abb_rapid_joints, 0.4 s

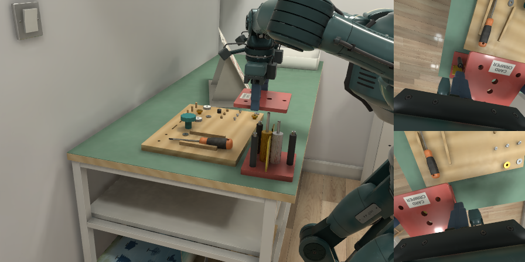R joints 111 40 -99 119 -73 85 85, 368 -117 996, -1 3 -100, -12 -99 -3, 0. L joints 113 26 -103 110 -70 79 74, 385 50 995, 0 -4 -100, -11 -99 4, 0. Torso joints 357. Base. Camera 351 989 1310, 18 -90 -39, -98 -20 1
T_ROB_R: MoveAbsJ [110.6,39.6,-98.9,119.0,-73.4,84.7,84.7], vmax, fine, tool0;
T_ROB_R: g_MoveTo 0.0;
T_ROB_L: MoveAbsJ [113.5,26.1,-102.9,110.1,-70.4,79.0,73.9], vmax, fine, tool0;
T_ROB_L: g_MoveTo 0.0;
Set_torso [357.3];
Set_base [0.0,0.0,0.0];

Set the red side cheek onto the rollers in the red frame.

T_ROB_R: MoveAbsJ [109.8,34.3,-97.6,123.0,-74.3,80.2,92.9], vmax, fine, tool0;
T_ROB_L: MoveAbsJ [113.8,32.8,-103.1,120.0,-71.5,76.5,77.8], vmax, fine, tool0;
T_ROB_L: g_MoveTo 0.3;
Set_base [0.0,0.1,0.0];
